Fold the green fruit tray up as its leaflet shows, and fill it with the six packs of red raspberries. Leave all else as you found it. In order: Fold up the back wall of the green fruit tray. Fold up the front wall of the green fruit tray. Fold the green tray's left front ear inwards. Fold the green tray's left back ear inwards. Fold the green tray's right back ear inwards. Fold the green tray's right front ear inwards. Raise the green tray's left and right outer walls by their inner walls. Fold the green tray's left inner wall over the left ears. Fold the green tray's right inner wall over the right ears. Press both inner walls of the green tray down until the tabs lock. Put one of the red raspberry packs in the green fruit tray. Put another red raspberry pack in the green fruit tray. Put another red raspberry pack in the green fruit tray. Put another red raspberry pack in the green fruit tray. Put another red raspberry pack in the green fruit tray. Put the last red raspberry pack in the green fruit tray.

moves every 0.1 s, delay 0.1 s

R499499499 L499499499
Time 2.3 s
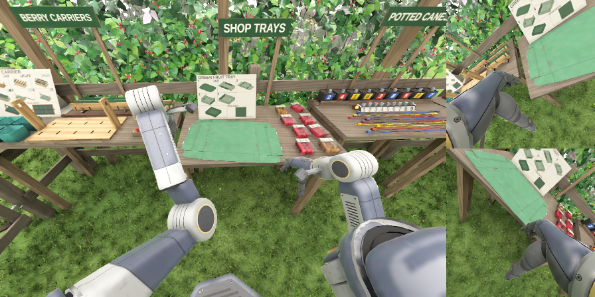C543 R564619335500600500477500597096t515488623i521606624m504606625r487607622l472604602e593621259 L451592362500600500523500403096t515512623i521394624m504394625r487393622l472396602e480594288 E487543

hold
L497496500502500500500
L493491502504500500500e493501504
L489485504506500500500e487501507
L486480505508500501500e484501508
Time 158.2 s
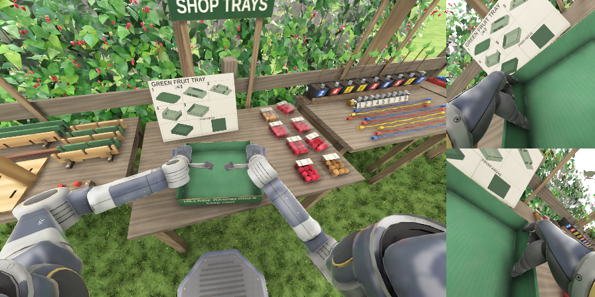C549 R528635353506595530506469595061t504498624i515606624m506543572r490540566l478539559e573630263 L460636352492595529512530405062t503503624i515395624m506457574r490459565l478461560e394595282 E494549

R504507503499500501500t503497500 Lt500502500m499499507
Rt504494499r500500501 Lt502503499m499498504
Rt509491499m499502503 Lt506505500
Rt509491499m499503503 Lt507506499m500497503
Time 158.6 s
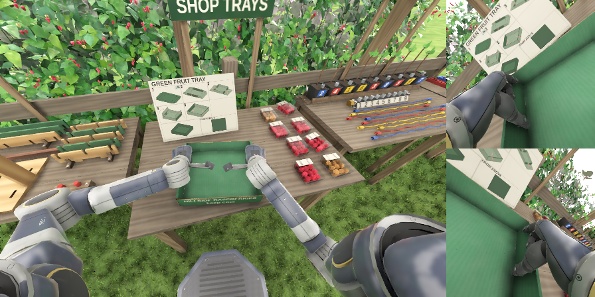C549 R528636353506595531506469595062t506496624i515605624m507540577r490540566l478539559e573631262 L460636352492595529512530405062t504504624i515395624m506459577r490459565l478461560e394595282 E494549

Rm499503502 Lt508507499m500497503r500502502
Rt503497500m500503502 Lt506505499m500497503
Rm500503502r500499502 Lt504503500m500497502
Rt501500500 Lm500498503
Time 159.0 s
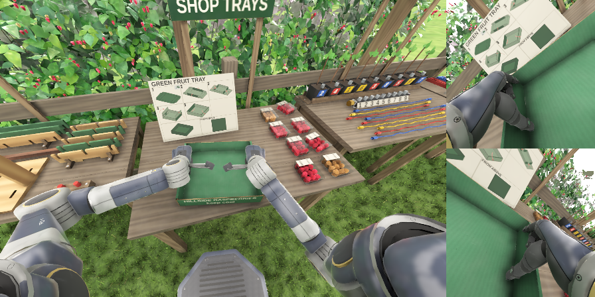C549 R528636353506595531506469595071t514488623i515605624m506542576r490541565l478539559e573631262 L460636352491595529512530405070t513511623i515395624m506458576r490460565l478461560e394595282 E494549

Rm500503502 Lm500498503
Rm500502503r500499503 Lt501500500m500498502
Rm500502502 Lr500501503
R503504502500500502500m500502502 L497505502502500497500e496500495
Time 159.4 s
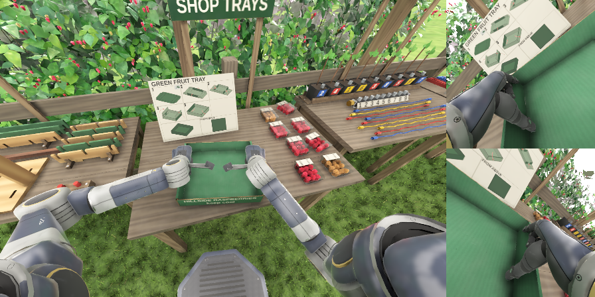C549 R528636353506595530506469595071t515488623i515605624m506543576r490540565l478539559e573631262 L460636352491595529512529405071t515512623i515395624m506457575r490460565l478461560e394595282 E494549

R499499501504497504500 L501501500505502496500m500498502
R496495499507494505500m500502501 L505496499507505495500m500498501
R492491497508493506500m500501499r500500502 L508492498509506494500
R492487497505492505500m500499498 L508488498506508495500m500501498r500500502
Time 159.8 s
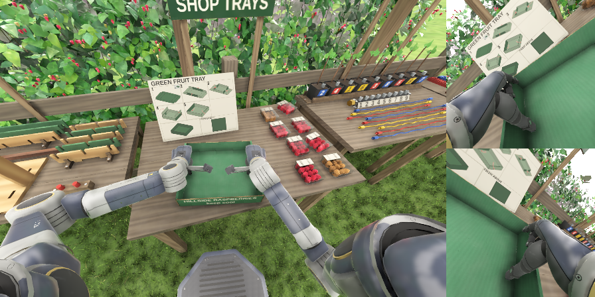C549 R526634352500593537502463593072t515488623i515605624m506545577r490539567l478539559e572632256 L462634351498593536508536407072t515512623i515395624m506455577r490461567l478461560e392594279 E494549

R496483498498491502500m500499498r500500499 L506482499498511498500r500499500
R497482501493489500500m500499498 L505479501492513500500m500501498r500499499e488465508
R496481502491488499500r500501499e523482540 L505479502490514501500
R497481502491489498500r500501499e521480541 L505479502490515501500r500499499
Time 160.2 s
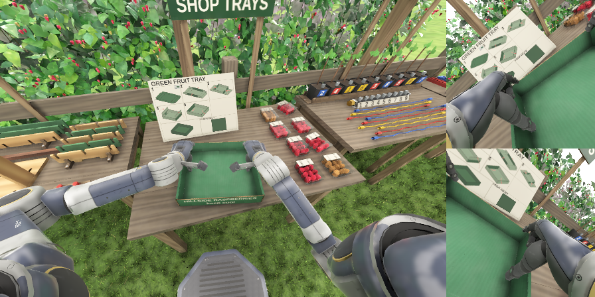C549 R523626352492595530487469594072t515488623i515605624m506544574r490540567l478539559e579627265 L465626351506595529490530405072t515512623i515395624m506456575r490460567l478461560e387582279 E494549

R496480501491489498500 L504478500490515501500
R499480500491489499500 L499478496491514501500
R506481498491489499500 L488480490492514501500
R517485496492491498500 L475484483494512501500
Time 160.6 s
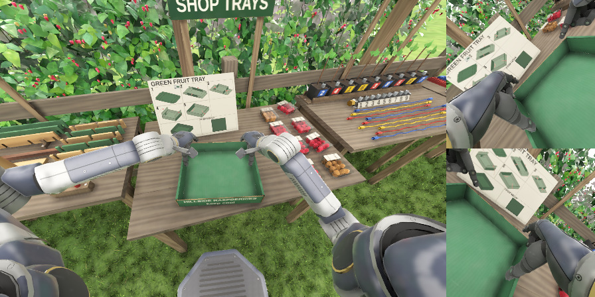C549 R523618351491598515470482594072t515488623i515605624m506544574r490540566l478539559e587617279 L464617349509599514468516407072t515512623i515395624m506456575r490460567l478461560e382564278 E494549

R530492493494496498500e509492503 L464488477497508500500e477478459
R539497491497500499500e515498482 L458492473499506500500e477484449
R541500490498502499500e516499475 L457494472500506500500e481487446
R542501490498503498500e512500476 L457494473500506501500
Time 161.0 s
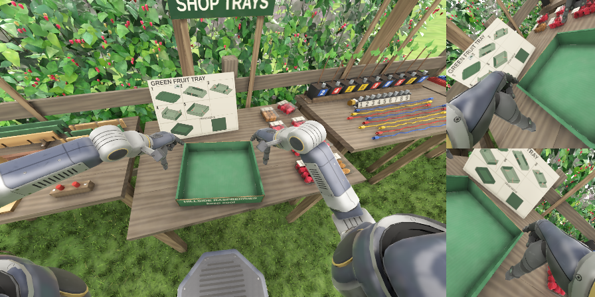C549 R539616348493599509468489594072t515488623i515605624m506544574r490540566l478539559e594615274 L447612339510599511458514410072t515512623i515395624m506456575r490460567l478461560e373556257 E494549

R542501491498503498500 L457494473500506501500
R542501492498502498500 L457494474500506501500
R542501491497502499500 L457494473500506501500
R542501491497502499500 L457493473500507501500
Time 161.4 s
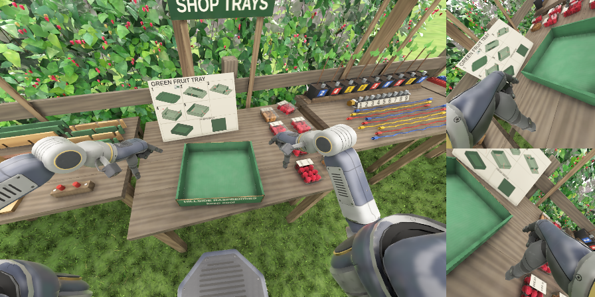C549 R555616345495600507471492595072t515488623i515605624m506544574r490540566l478539559e596616267 L429610329509599511452514414072t515512623i515395624m506456575r490460567l478461560e370556238 E494549

R542501491498502498500e509497482 L457493473500507501500e506517458
R542500491498502498500 L457494473500506501500e508513462
R542500491498502498500 L457494474500506501500e509514470
R542501491498503498500 L457493474500506501500e509511475
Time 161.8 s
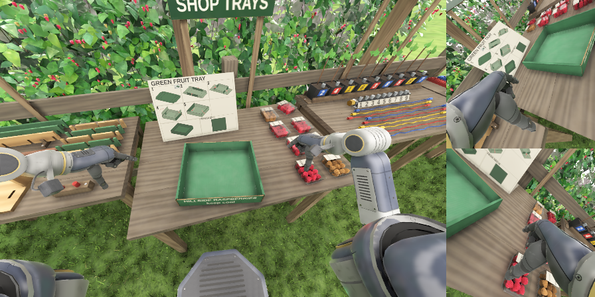C549 R576616341498600503474497596072t515488623i515605624m506544574r490540566l478539559e601615257 L407606316509599511443515419072t515512623i515395624m506456575r490460567l478461560e374566214 E494549

R542501491498503498500 L457494473500506501500e508506481
R534501492 L466495478500505501500e506505486
R517499496499501499500 L483497489500503501500e502502497
R504500499
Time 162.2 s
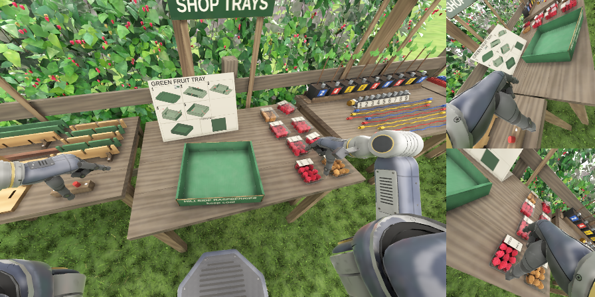C549 R590617338500600501477499597072t515488623i515605624m506544574r490540566l478539559e603613253 L393604307509599512437515423072t515512623i515395624m506456575r490460567l478461560e377568208 E494549

hold
hold
hold
hold
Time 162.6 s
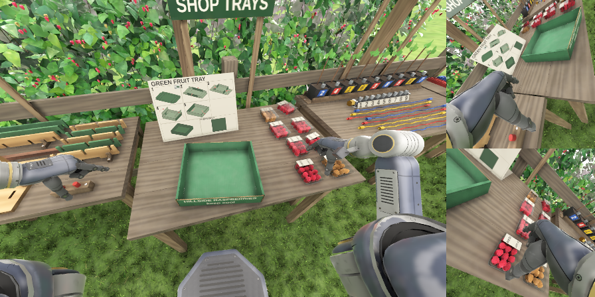C549 R590617338500600500477500597072t515488623i515605624m506544574r490540566l478539559e603613253 L393605307509599511437514423072t515512623i515395624m506456575r490460567l478461560e377568208 E494549

R501499498 L501499499
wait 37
Ri500501500
Rt500496499i501505498m500501506r500500502
Rt499488494i503514493m499512524r499503518l501497506
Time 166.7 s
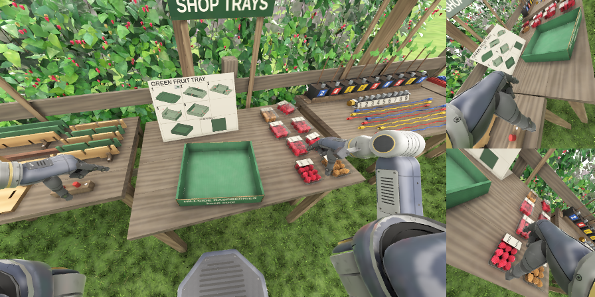C549 R590617338500600500477500597072t515488623i515605624m506544574r490540566l478539559e603613253 L394605307509599511437514423072t515512623i515395624m506456575r490460567l478461560e377568208 E494549

Rt498482489i505521487m498549540r497527543l499508531
Rt501481486i505520485m498572530r496569542l494544545
Rt503487489i503513489m499568509r497581520l489582521
Rt502493493i502506493r501558498l492573496
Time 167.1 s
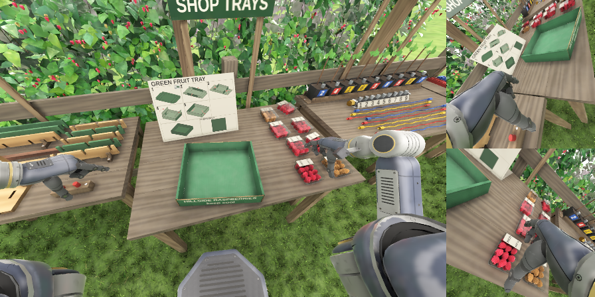C549 R590617338500600500477500597096t515468611i520626611m504601617r486585615l475562603e603613253 L394605307509599511437514423072t515512623i515395624m506456575r490460567l478461560e377568208 E494549

Rt498498497m500519493
Rt498499499r501512494l501511489
hold
hold
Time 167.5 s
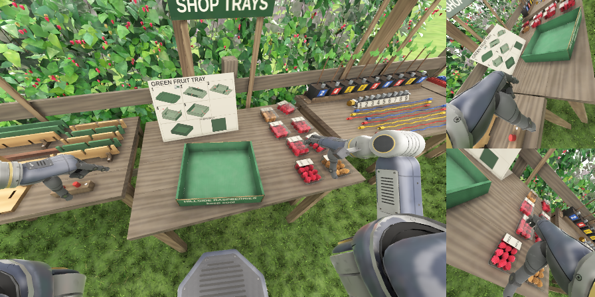C549 R590617338500600500477500597096t515464606i521629607m504629609r488626608l470619591e603613253 L394605307509599511437514423072t515512623i515395624m506456575r490460567l478461560e377568208 E494549

Rl499504496
hold
Rl499504496
Rl499503496
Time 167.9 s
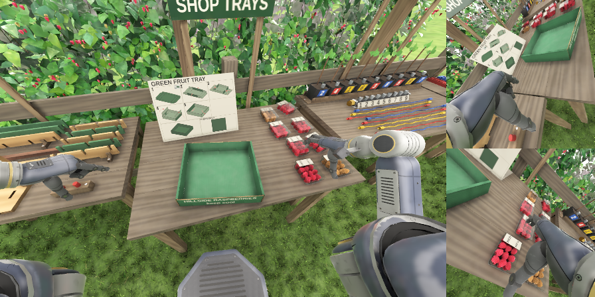C549 R590617338500600500477500597096t515463606i521630607m504630608r488631605l470622587e603613253 L394605307509599511437514423072t515512623i515395624m506456575r490460567l478461560e377568208 E494549

hold
hold
Rl500501499
hold
hold
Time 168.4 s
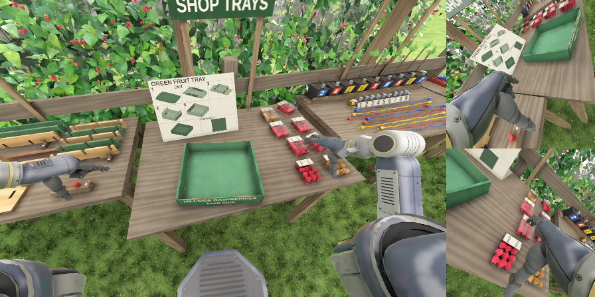C549 R590617338500600500477500597096t515463606i521630607m504630608r488631605l469625583e603613253 L394605307509599511437514423072t515512623i515395624m506456575r490460567l478461560e377568208 E494549

hold
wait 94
R500518499t501505505i500495505m500495505r500494505l501496505
R501537498t501509507i500491508m500495504
R501541498t500509507i500491508m500495504r500494505l501496505
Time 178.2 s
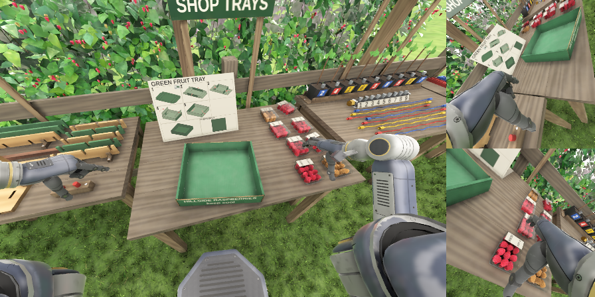C549 R590625338500600500477500597096t515468610i521625611m504627612r488627609l470622587e598618250 L394605307509599511437514423072t515512623i515395624m506456575r490460567l478461560e377568208 E494549

R500535499t500502502i500495504m500495504r500494504l502495505
R500522499t500500501i500498502m500495504
R500510499t499500500
Rt500502501
